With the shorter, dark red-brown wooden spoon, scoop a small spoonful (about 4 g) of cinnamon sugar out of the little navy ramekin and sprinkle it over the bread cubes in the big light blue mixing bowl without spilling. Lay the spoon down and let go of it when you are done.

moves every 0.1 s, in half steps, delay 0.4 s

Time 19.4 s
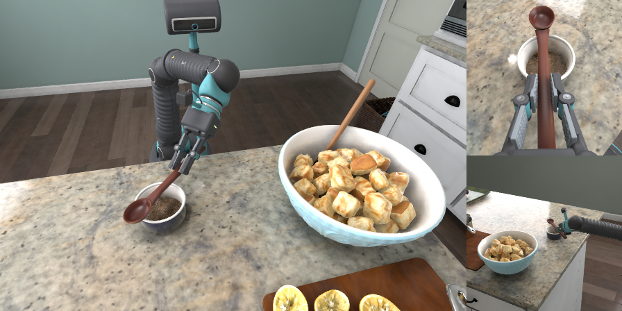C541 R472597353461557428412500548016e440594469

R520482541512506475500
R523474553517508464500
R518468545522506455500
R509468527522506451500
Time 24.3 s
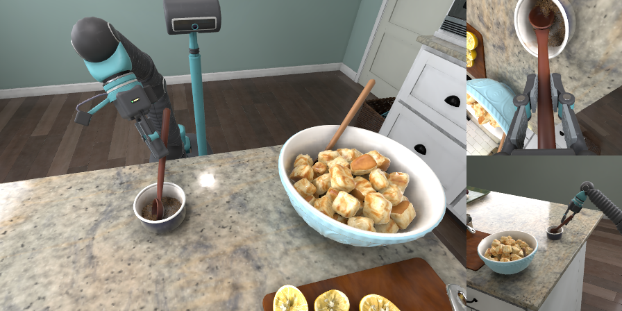C541 R461588355541585466446552566016e431599450

R538484509501500498500
R527484504507500481500
R511492501510500474500
R501502498512500475500
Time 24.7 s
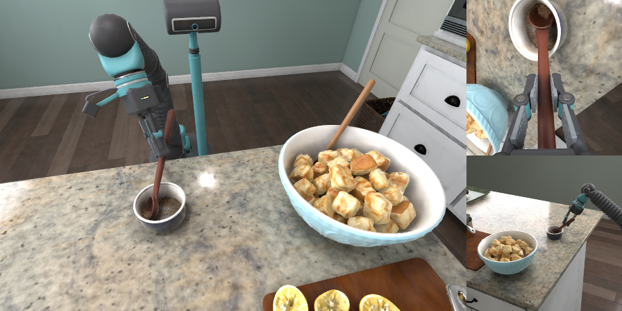C541 R462589358530587462440548564016e432597456

R495506497
R491506496501500498500
R485504495496500503500
R475504492498500504500
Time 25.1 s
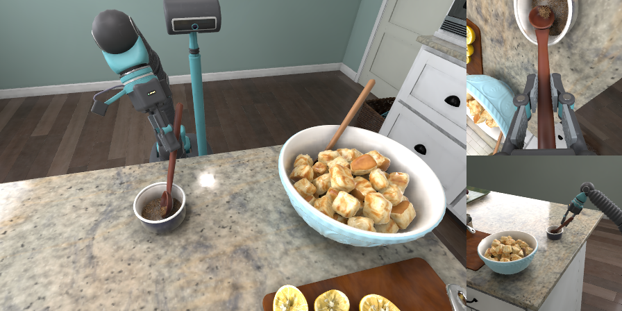C541 R467587359540585466446552567016e433597454

R469502491500500504500
R470504492498500508500
R485510499493500519500
R503514508489500528500
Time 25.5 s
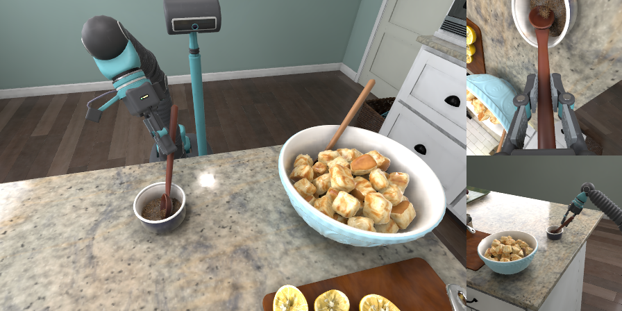C541 R464588358542584466448553567016e432597454

R524506514490500526500
R536492517495502515500
R531484515502500496500
R516486512508500479500
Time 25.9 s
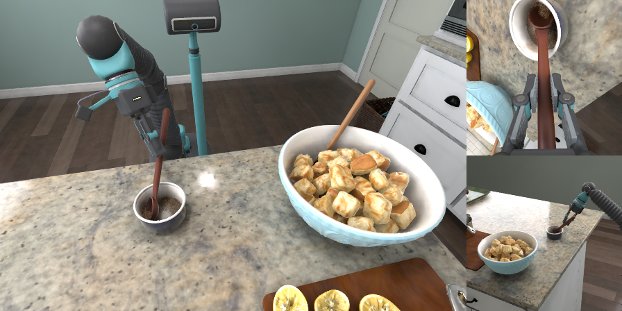C541 R460589357534587463442550565016e431597454

R499496506510500476500
R493504501506500483500
R482506496504500491500
R474504494
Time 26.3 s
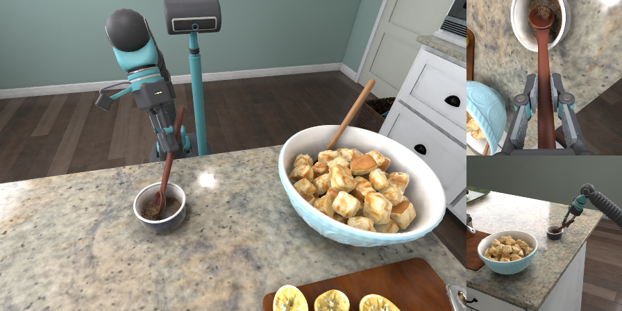C541 R466588360529588462440548564016e434596457

R472502489
R474502485
R478502485498500504500
R485504490497500510500
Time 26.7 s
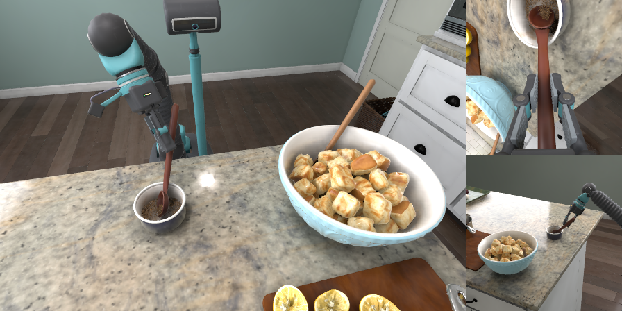C541 R463588360539585465445551566016e432596458

R503510499493500519500
R519516507490500526500
R525518512488500530500
R524518510487500531500
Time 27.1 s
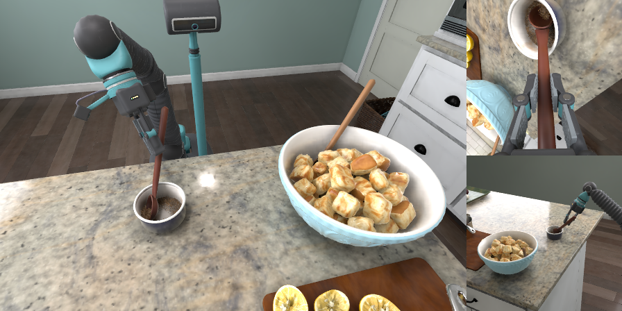C541 R458589358537586465444551565016e431597455

R522514509488502530500
R522510509488502530500
R522506510487500531500
R522504510486500533500
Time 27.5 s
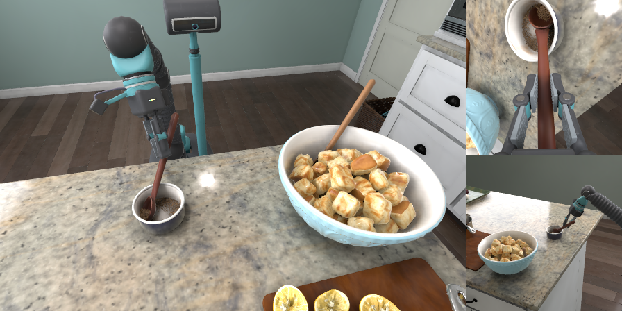C541 R462592359521588458435545561016e433596460

R520502510485500535500
R522502510486500533500
R530498512487500531500
R536496513488500530500
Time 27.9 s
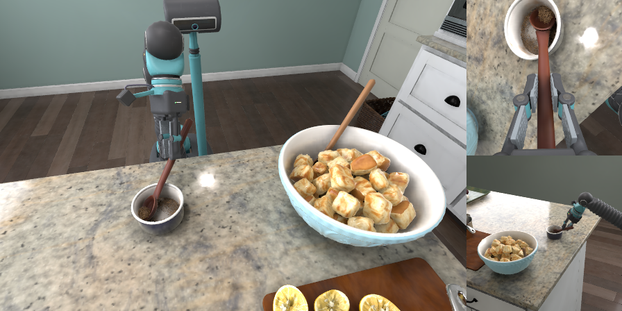C541 R467594361500586449426534558016e435595466

R531496510490500526500
R521498508491500518500
R509498504496500509500
hold
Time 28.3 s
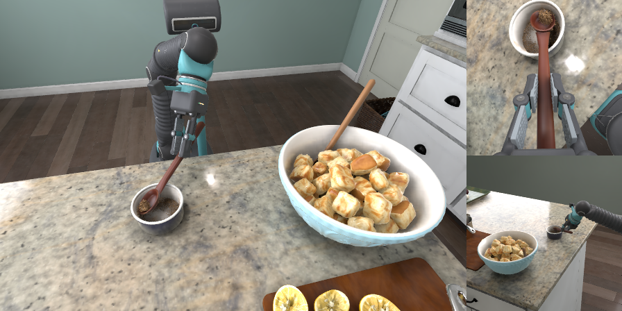C541 R472594363480578441419521555016e438594469

hold
hold
hold
hold
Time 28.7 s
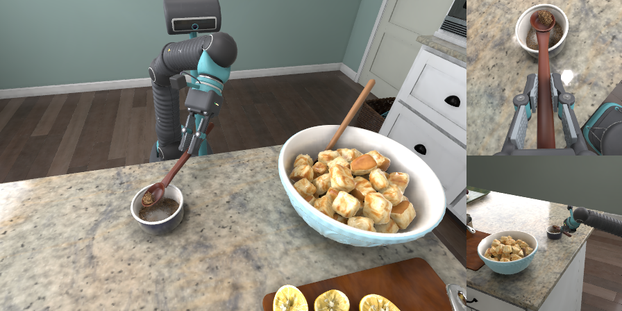C541 R476593365471572437417514554016e440594470

R506496496500506496500
R512492493501514489500
R520488487505524480500
R522482482506530470500
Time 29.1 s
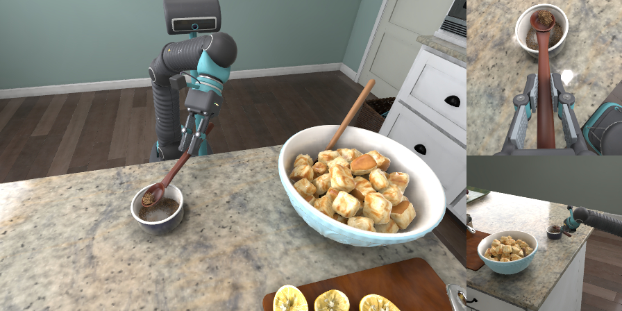C541 R476593365471572437417514554016e440594470

R518480477508532460500
R505478480508528455500
R490480484508520451500
R478482491507512445500
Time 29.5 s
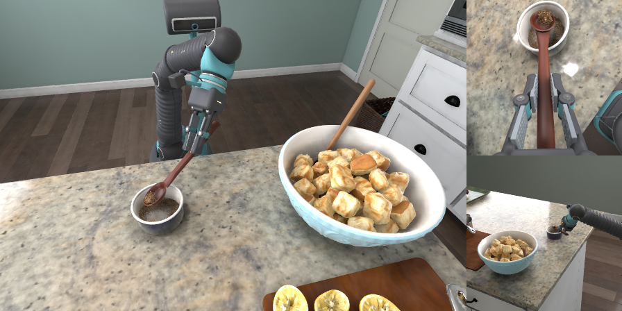C541 R479591363472577442427522565016e444596464

R464486496505502444500
R455492501505496444500
R450498502506496443500
R451502505504498446500
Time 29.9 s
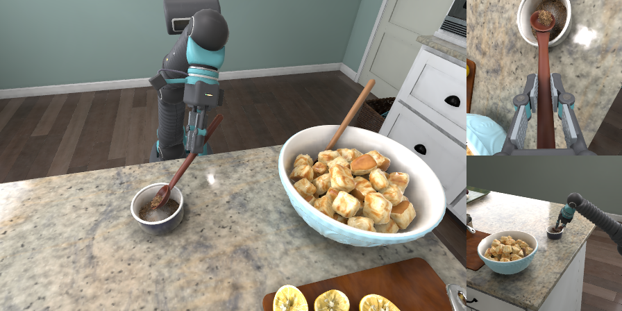C541 R480587359490587451451538578016e450601450

R462502506501500467500
R475504506
R484506501501500503500
R484506501500500509500
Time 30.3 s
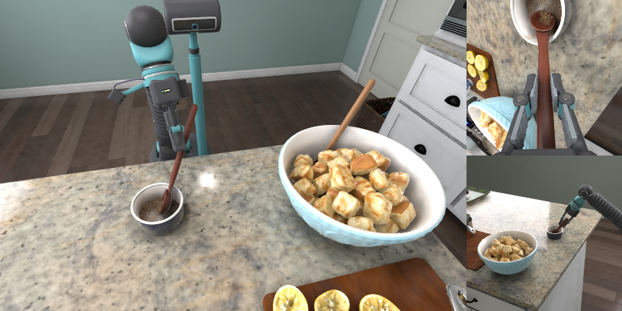C541 R470586359527585455469552580016e437597457

R487508494501500512500
R491508491501502516500
R498512486500502522500
R508514488499500530500
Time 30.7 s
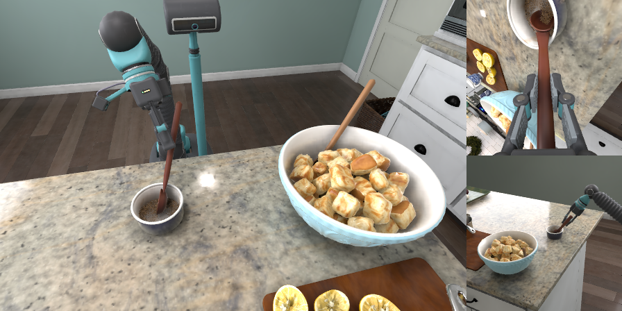C541 R465586360535582455473555579016e432595464

R530510492499500530500
R547500499499502526500
R541490502500500504500
R521486503502500481500
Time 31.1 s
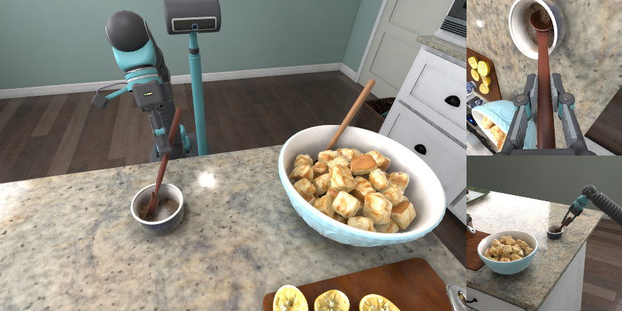C541 R464588358523586454466552579016e433595461

R498494504501500474500
R489506504501500480500
R482506505
R477502502
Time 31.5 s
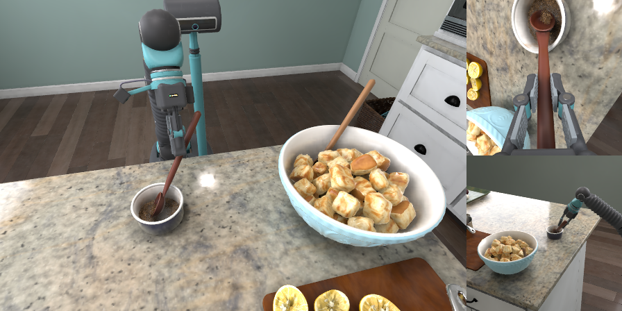C541 R472588358514587453461548579016e439597456

R472502498
R470502492502500501500
R475504492502500505500
R483506494500500509500
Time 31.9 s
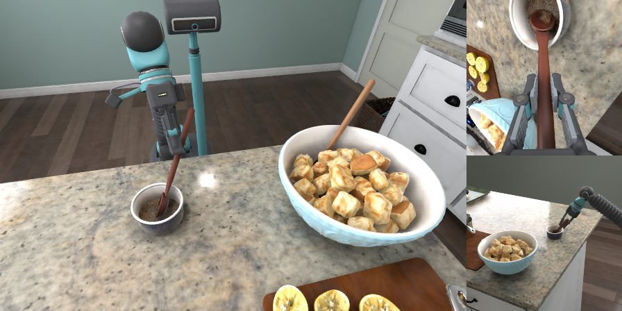C541 R469588358524585453467552579016e435596460

R502512496499500520500
R520518501499502529500
R529522501498502532500
R528520502498500532500
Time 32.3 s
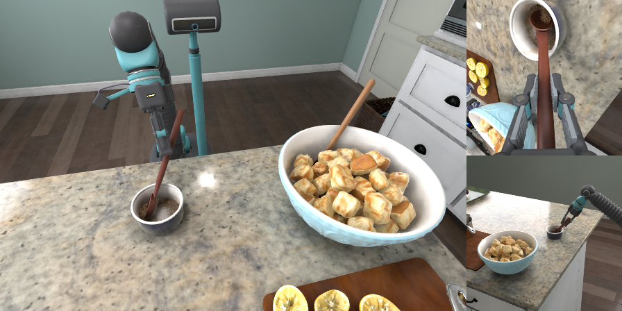C541 R464588357522586454465551579016e434596460

R525516503498500532500
R523510502498500532500
R523506502497500534500
R523506502496500536500
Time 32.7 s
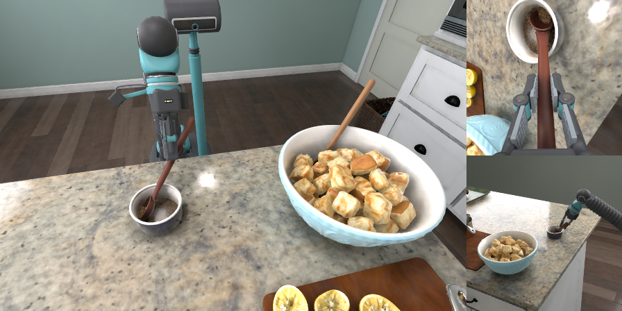C541 R468592357504587452456545578016e437596460

R523504502495500538500
R523502502497500538500
R532498502496502536500
R537496502496502531500
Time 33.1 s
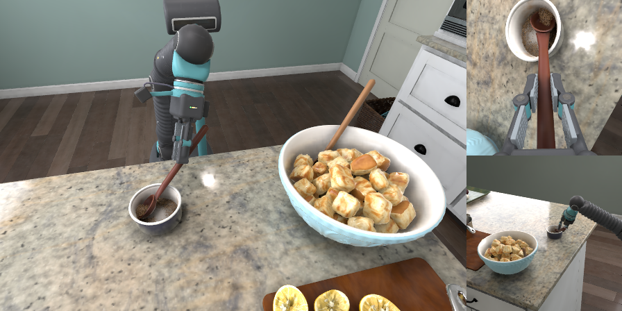C541 R473594358483585450446534577016e443597458

R532496502499500526500
R521496502498500521500
R511498501
hold
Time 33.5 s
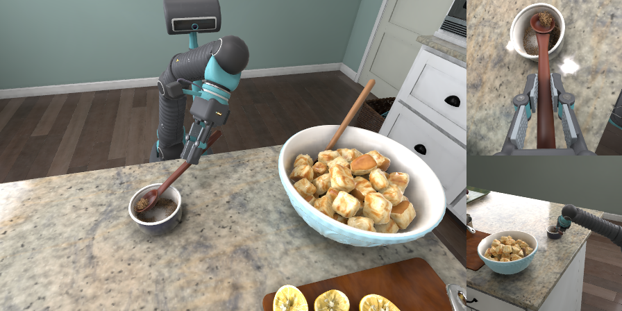C541 R479594358461576448439521576016e450599455

R498500499500500500500
hold
R500500500
hold
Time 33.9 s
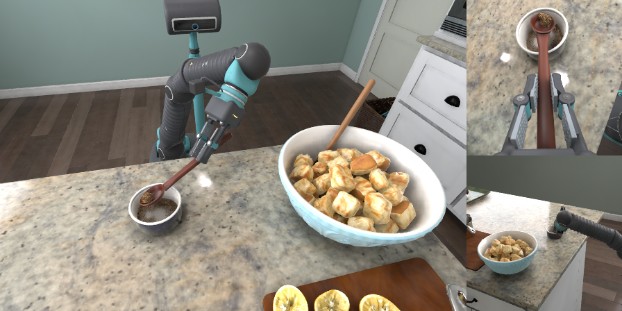C541 R483593359451570447437514576016e457602452

hold
hold
hold
hold
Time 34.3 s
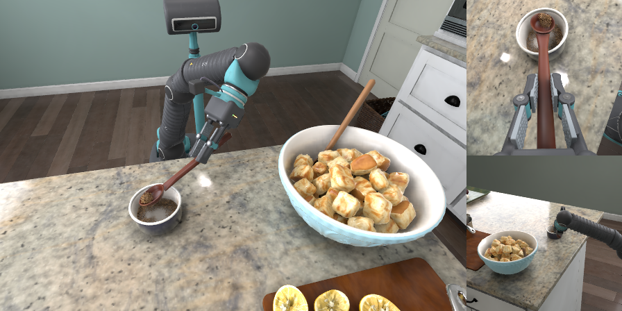C541 R483593359451570447437514576016e457602452

hold
R503498504496498500500
R510496507493496501500
R518490513486494502500
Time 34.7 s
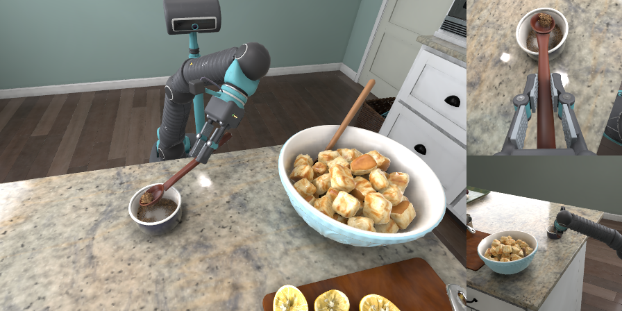C541 R483593359451570447437514576016e457602452

R527486518479490501500
R539480525473486500500
R549478528469482500500
R554474531468480502500
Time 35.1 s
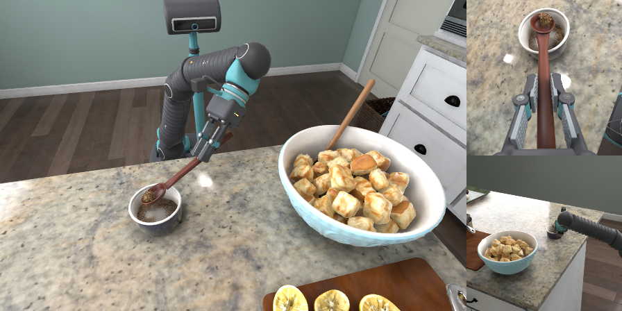C541 R484593359452567444435516575016e456601454

R558468532470476501500
R562460532480472499500
R564454533487470498500
R562450532494470499500
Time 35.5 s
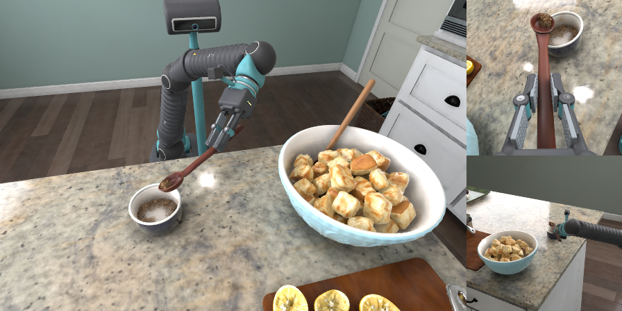C541 R493589365458553426428530562016e451597464

R563448531497468501500
R564452529499468502500
R564458529500468500500
R563470526502470496500
